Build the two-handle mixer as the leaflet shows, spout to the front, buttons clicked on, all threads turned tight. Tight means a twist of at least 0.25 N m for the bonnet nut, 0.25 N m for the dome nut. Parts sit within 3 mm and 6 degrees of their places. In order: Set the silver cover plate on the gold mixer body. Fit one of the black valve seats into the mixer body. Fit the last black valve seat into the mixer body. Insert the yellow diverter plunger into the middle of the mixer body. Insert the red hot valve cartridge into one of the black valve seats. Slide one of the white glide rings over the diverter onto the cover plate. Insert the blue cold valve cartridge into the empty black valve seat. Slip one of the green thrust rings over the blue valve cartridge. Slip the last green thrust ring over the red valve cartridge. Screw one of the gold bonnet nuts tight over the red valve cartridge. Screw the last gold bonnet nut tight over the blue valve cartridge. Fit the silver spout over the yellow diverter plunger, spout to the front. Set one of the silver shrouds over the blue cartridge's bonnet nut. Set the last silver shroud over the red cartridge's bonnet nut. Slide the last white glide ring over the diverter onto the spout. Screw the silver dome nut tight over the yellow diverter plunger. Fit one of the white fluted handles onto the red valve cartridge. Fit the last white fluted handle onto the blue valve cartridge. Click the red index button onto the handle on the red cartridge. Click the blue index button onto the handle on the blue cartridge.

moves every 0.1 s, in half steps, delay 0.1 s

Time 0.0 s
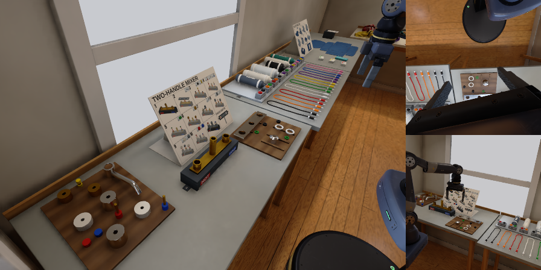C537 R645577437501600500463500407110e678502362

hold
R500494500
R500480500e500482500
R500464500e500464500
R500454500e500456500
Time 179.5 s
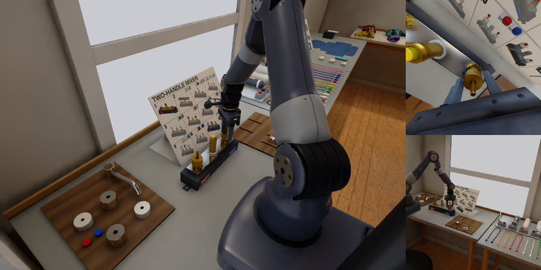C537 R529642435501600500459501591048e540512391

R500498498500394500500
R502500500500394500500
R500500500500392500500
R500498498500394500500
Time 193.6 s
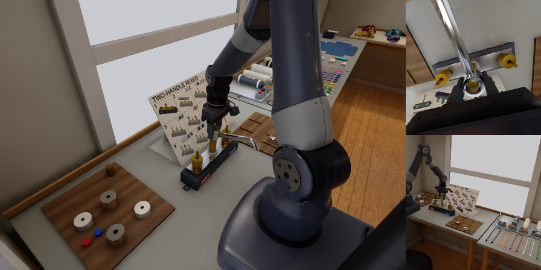C537 R515626415500600500443500418041e537499371

R500500498
hold
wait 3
R500502500
R500504500
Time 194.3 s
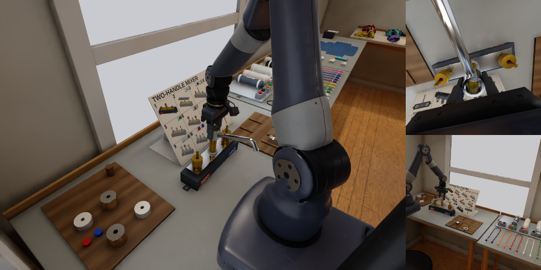C537 R515627415500600500443500418041e536499371

R502504500
R501504498
R501504498
R502504500
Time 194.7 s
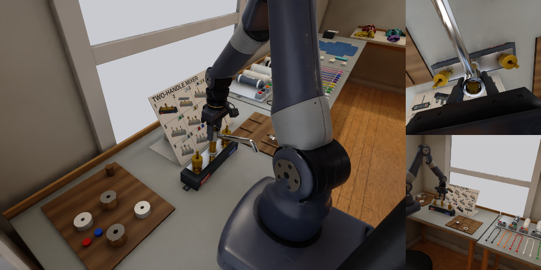C537 R515628415500600500443500418041e536500372

R502504500
R500504500
R500506498
R502508500
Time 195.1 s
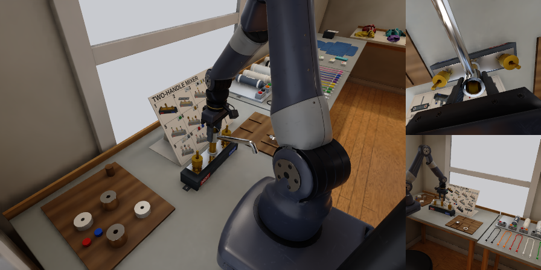C537 R515629415500600500443500418041e535501373

R502510500
R502510500
R501510498
R501510498
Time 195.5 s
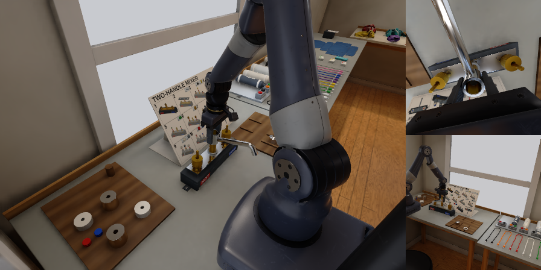C537 R515632415500600500443500418041e535502374

R500508500
R500508500
R500510500
R501510498
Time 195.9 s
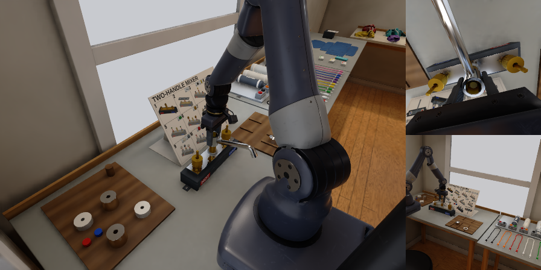C537 R515634415500600500443500418041e534503376

R501508498
R502508500
R500510500
R500510500
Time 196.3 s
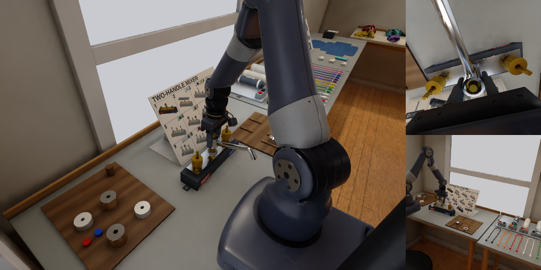C537 R515637415500600500443500418041e533504378

R502510500
R502508500
R501508498
R501508498
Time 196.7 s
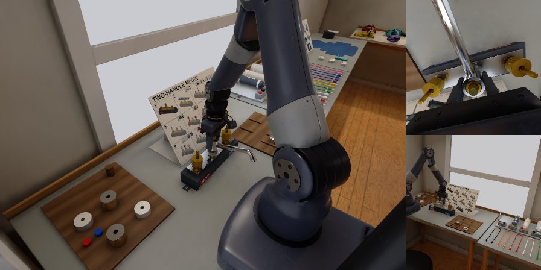C537 R515639415500600500443500418041e532506380

R502510500
R502510500
R500510500
R500506498
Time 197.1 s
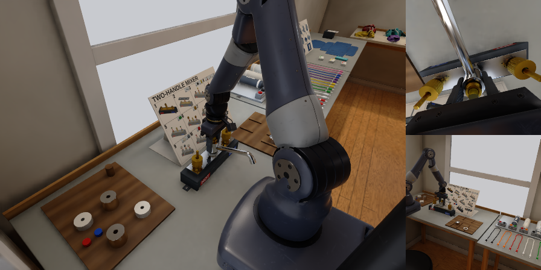C537 R515642415500600500443500418041e531507381

R501504498
R502502500
hold
hold
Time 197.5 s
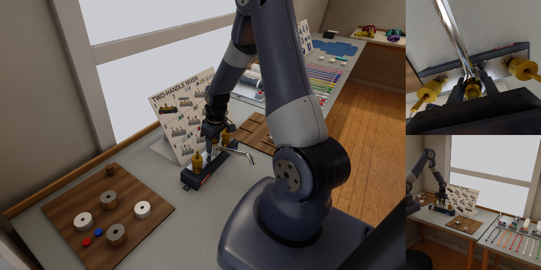C537 R515643415500600500443500418041e531508382

R502502500500500500512
hold
hold
hold
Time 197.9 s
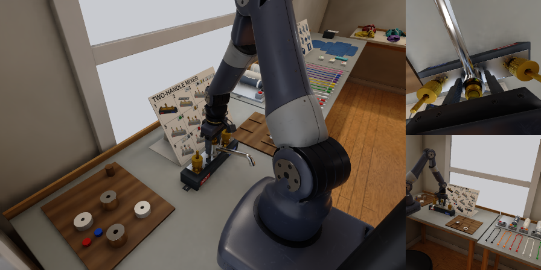C537 R515643415500600500443500418053e531509383

hold
R500490498
R500476498
R502458500
R502444500
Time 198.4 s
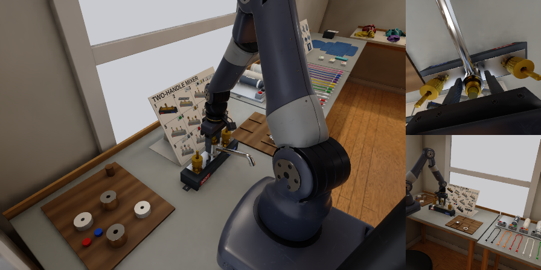C537 R515640415500600500443500418053e531507381

R502440500
R500440498500500500511
R486444491
R468446479
